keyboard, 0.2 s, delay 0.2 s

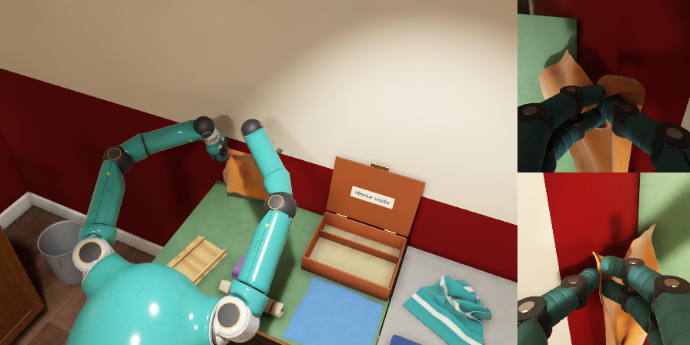R 34 1088 1299, 22 87 44, -37 49 -79, 0, tips 0 -11 147, 12 6 147, -12 4 148. L -128 1125 1370, 22 87 45, 36 -50 79, 0, tips 0 4 145, 12 -7 146, -12 -5 146. Base. Camera 1336, 0 66 75, 100 0 0

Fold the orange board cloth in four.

L> f1
